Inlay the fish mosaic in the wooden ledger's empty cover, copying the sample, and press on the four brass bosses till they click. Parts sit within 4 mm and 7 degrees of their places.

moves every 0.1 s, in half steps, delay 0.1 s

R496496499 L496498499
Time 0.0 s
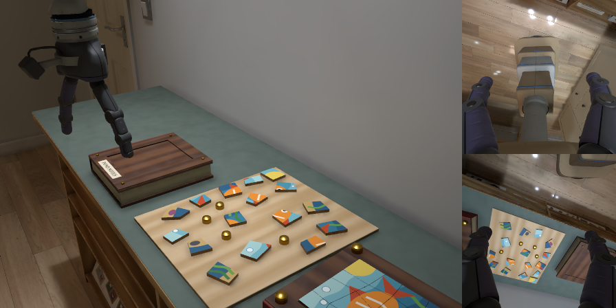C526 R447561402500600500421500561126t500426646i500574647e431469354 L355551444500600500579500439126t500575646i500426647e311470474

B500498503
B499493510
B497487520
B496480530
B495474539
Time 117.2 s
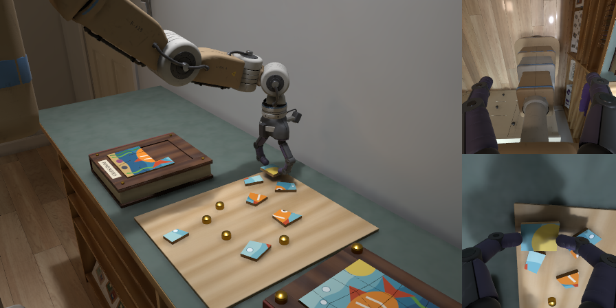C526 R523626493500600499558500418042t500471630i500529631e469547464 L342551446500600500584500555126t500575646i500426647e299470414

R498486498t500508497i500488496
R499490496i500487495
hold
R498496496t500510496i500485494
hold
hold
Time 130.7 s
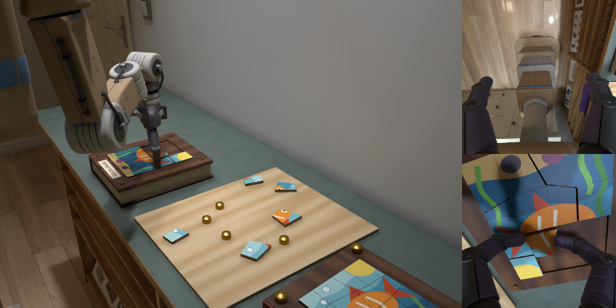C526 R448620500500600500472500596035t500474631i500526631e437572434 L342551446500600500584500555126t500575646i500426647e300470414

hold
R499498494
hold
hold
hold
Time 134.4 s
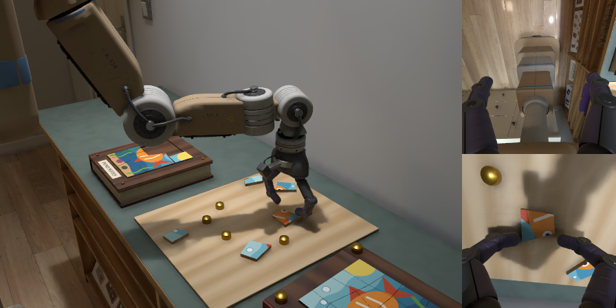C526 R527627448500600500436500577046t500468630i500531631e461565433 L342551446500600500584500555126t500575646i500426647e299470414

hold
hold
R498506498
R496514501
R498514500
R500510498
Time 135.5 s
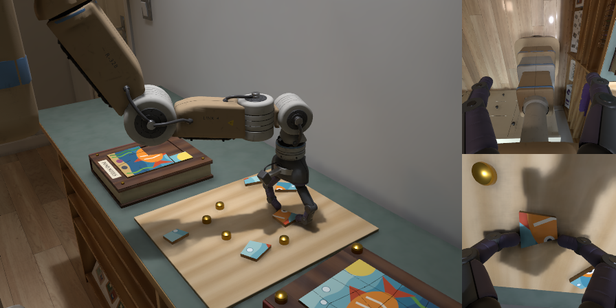C526 R527631448500600500436500577046t500468630i500531631e462565433 L342551446500600500584500555126t500575646i500426647e299470414

hold
R498498498t500503500
R498498498t500504499i500496498
Rt500505498i500495497
R498496498t500506498i500495498
R500492498
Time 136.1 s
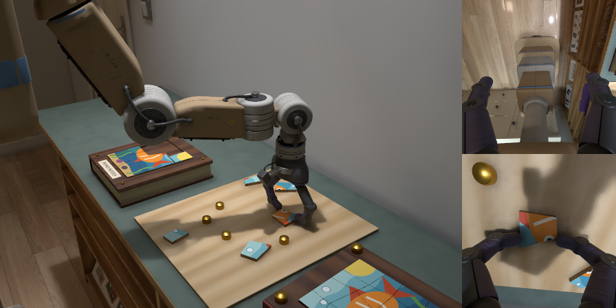C526 R527630448500600500436500577041t500471630i500529630e461565433 L342551446500600500584500555126t500575646i500426647e300470414

R500486498i500493498
R499480496i500491497
R498478496t500506498
R500478498i500490497
R500482498t500507497i500489496
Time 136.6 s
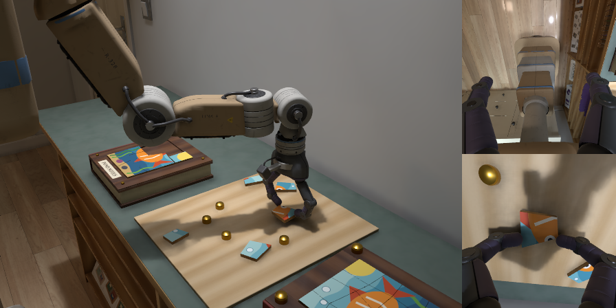C526 R527627448500600500436500577041t500471630i500529631e461565432 L342551446500600500584500555126t500575646i500426647e299470414

R500486498
Rt500508497i500487495
R500496498
Rt500509496i500485494
hold
R498496498500498500500
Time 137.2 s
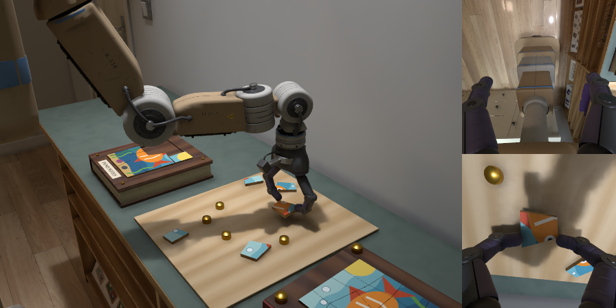C526 R527625448500600500436500577041t500471630i500529631e461565432 L342551446500600500584500555126t500575646i500426647e299470414

R489496506500494500500
R477496513500490500500
R463494525500484500500
R448492537500478500500
R437486546502472500500
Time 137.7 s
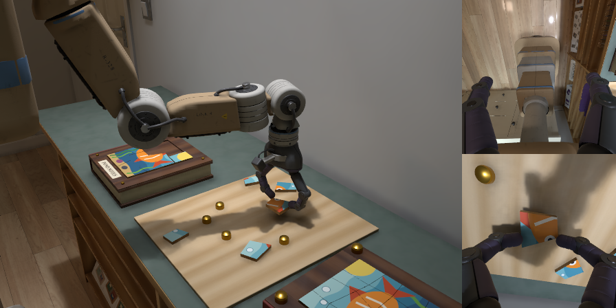C526 R521624453500600500429500570041t500471630i500529631e455568433 L342551446500600500584500555126t500575646i500426647e299470414

R432482549502470500500
R430480551500468502500
R428480554500468502500
R430480551500468502500e468506500
R430480551500468502500
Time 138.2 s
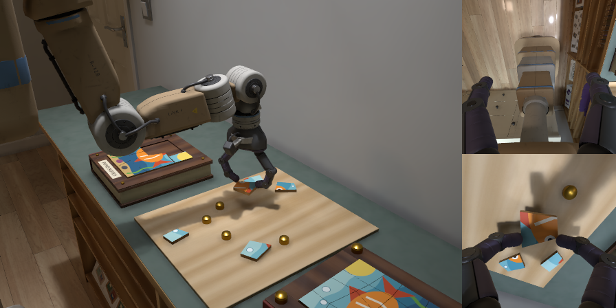C526 R504620466501600500413501549041t500471630i500529631e444570434 L342551446500600500584500555126t500575646i500426647e300470414

R430482551500468502500
R430486551502468502500
R428490554502468502500
R428494554500468502500
R430496553500468502500
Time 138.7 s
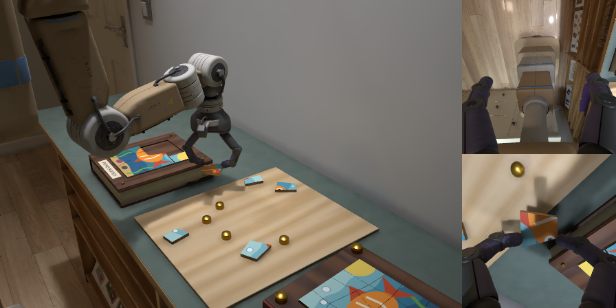C526 R484616481501600500402501520041t500471630i500529631e437571434 L342551446500600500584500555126t500575646i500426647e300470414

R430498553502468502500
R428498552502468502500
R426496554500468500500
R428496554500468500500
R430496553502470502500
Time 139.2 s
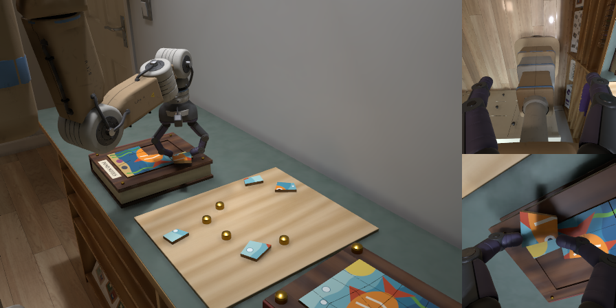C526 R462616498501600499401501486041t500471630i500529631e433571439 L342551446500600500584500555126t500575646i500426647e300470414

R434496549502472502500
R443498540500474502500
R456498532500480502500
R467496524502486502500
R481496510502492502500
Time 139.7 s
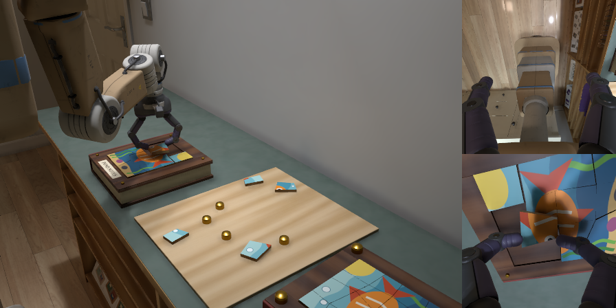C526 R448617510501600499407500464041t500471630i500529631e431569445 L342551446500600500584500555126t500575646i500426647e300470414

R488496504500494500500
R494496501500498500500
hold
hold
hold
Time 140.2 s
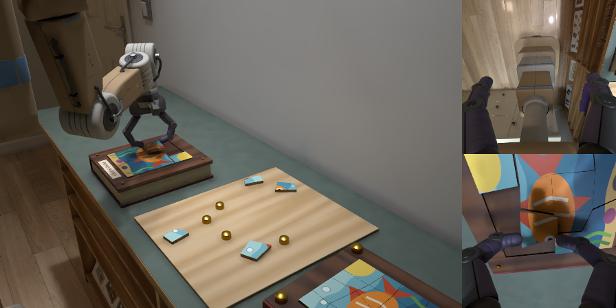C526 R445616512500600500408500460041t500471630i500529631e430569447 L342551446500600500584500555126t500575646i500426647e300470414

R502500500
R504504503502500502500
R504506501
R502508498
R499506496
R499504496
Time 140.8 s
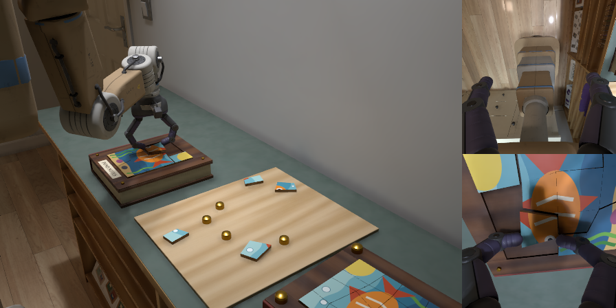C526 R445619513499600500408500460041t500471630i500529631e431569447 L342551446500600500584500555126t500575646i500426647e300470414

hold
R498498496
hold
R498496496
hold
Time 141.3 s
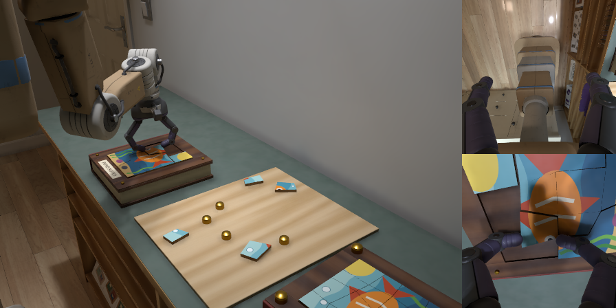C526 R445620513500600500408500460041t500471630i500529631e431569447 L342551446500600500584500555126t500575646i500426647e300470414

R499498496
hold
R499496496
Rt500510496i500485495
Rt500508497i500488496
Rt500503499i500496499
Rt500499500i500501500
Rt500497500i500503500
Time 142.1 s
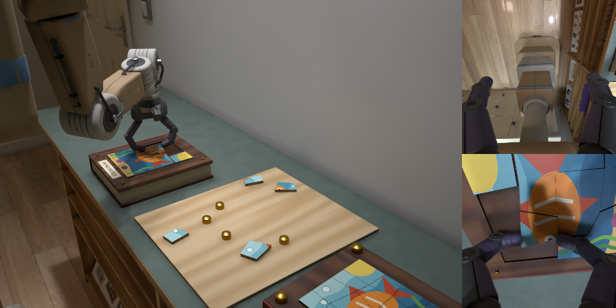C526 R445620513500600500408500460041t500471630i500529631e431569446 L342551446500600500584500555126t500575646i500426647e300470414

hold
Ri500502500
hold
R500492498
R500488498
R505488493500508500500
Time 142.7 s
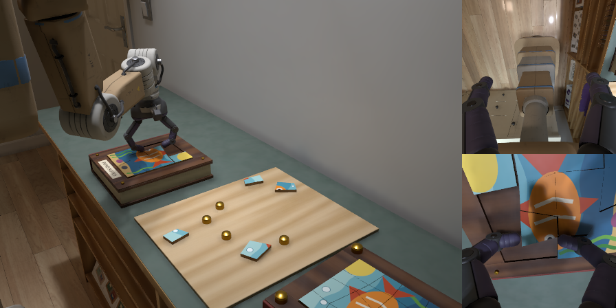C526 R445619513500600500408500460046t500469630i500532631e431569447 L342551446500600500584500555126t500575646i500426647e300470414

R515490490500520500500
R525488487500534500500
R532484484500544500500
R540488479500554500500
R547494476500562498500
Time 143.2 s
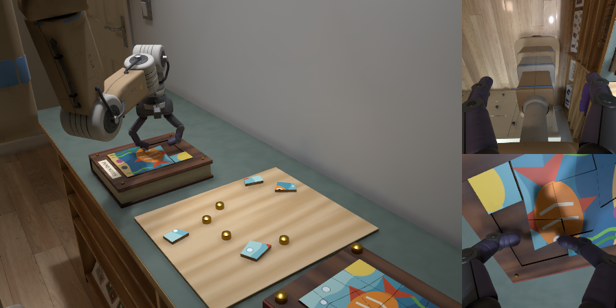C526 R451616510499600501401499488046t500469630i500532631e433570445 L342551446500600500584500555126t500575646i500426647e300470414

R551496475500564498500
R549496476500564500500
R549496474500564500500
R549496474500564500500
R549496476500564500500
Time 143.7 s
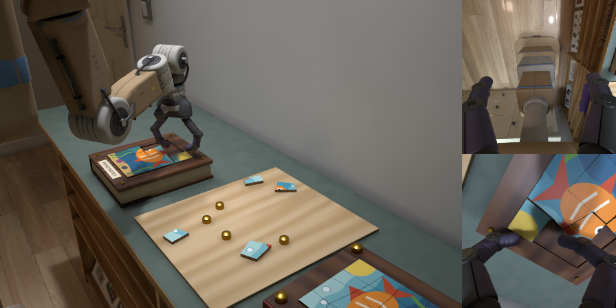C526 R464616504500600501410499543046t500469630i500532631e437570442 L342551446500600500584500555126t500575646i500426647e300470414

R549496476498564500500
R549496476498562498500
R551496473500564498500
R551496475500564500500
R549498476500562500500
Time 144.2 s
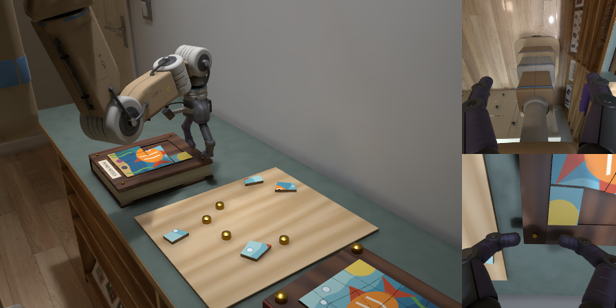C526 R479616497500600500457500590046t500469630i500532631e444569441 L342551446500600500584500555126t500575646i500426647e300470414

R549496474500564498500
R549496474500566498500
R549496476500564500500
R549496476500562500500
R549500476500564498500
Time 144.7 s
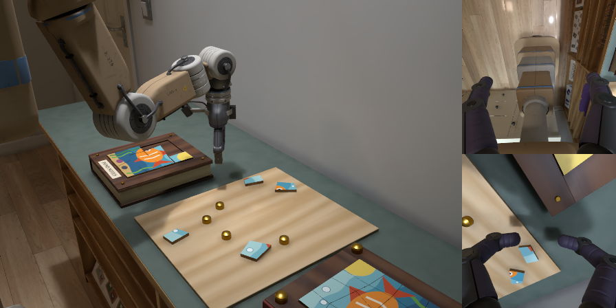C526 R492616492499600500511500599046t500469630i500532631e449568441 L342551446500600500584500555126t500575646i500426647e300470414

R549504476500564498500
R547508476500564500500
R547512476500564500500
R547514476500564498500
R545514476500564498500
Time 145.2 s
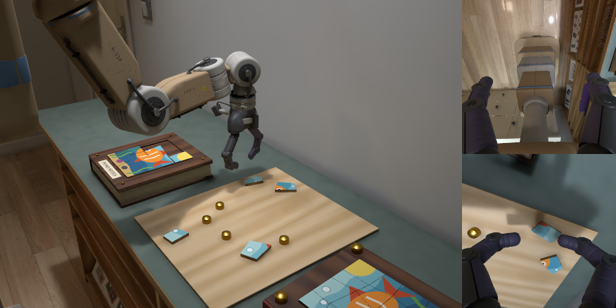C526 R507619485499600500572500570046t500469630i500532631e457565444 L342551446500600500584500555126t500575646i500426647e299470414

R545514476500564498500
R545516476500564498500
R545514476500562498500e529472537
R545512476500562498500e533466538
R542508479498556498500e532468530
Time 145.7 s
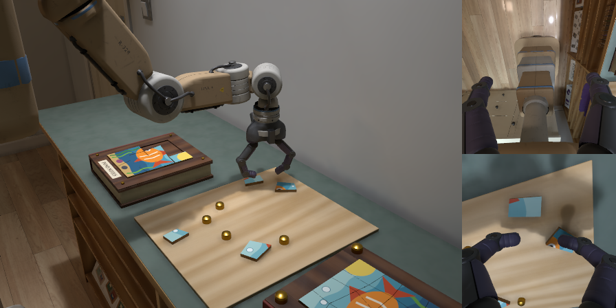C526 R520624479500600501599500515046t500469630i500532631e464558451 L342551446500600500584500555126t500575646i500426647e299470414

R540504481498550498500
R530500484500540498500
R519498490500528498500
R511498493500518500500
R505496493500508500500
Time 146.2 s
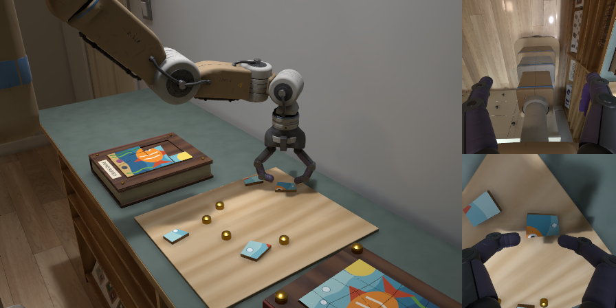C526 R528626475500600500598500478046t500469630i500532631e470553455 L342551446500600500584500555126t500575646i500426647e299470414

hold
hold
R500496498
hold
hold
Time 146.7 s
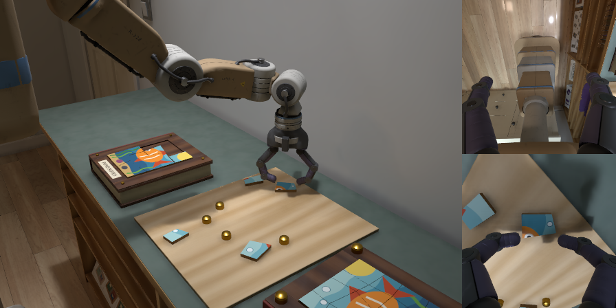C526 R529626475500600500597500474046t500469630i500532631e471552455 L342551446500600500584500555126t500575646i500426647e299470414

R499504494500502500500
R499514494
R498512496502500500500
R498508498
R498506496
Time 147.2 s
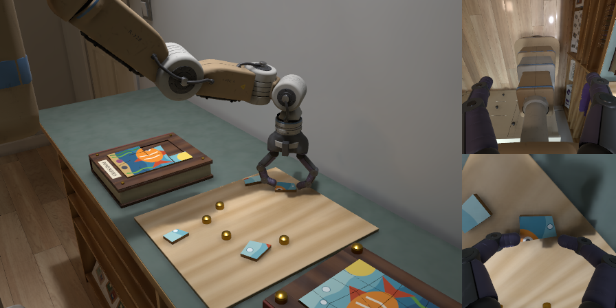C526 R529629475500600500596500474046t500469630i500532631e471551456 L342551446500600500584500555126t500575646i500426647e299470414

R498502496
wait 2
Rt500503500i500495500
hold
Rt500504500
Rt500505498i500495498
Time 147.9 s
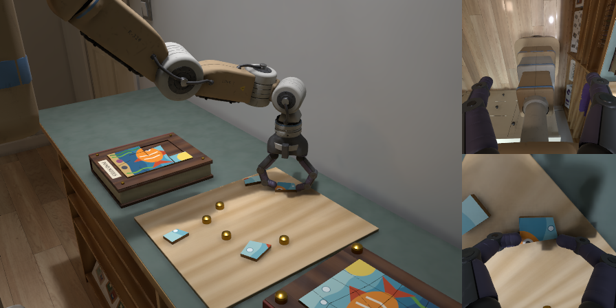C526 R529630475500600500596500474043t500470631i500529631e471551456 L342551446500600500584500555126t500575646i500426647e299470414

hold
R499496496
R499492496t500505498
R499484496i500493498
R498478496t500506498i500492497
R498476496i500491497
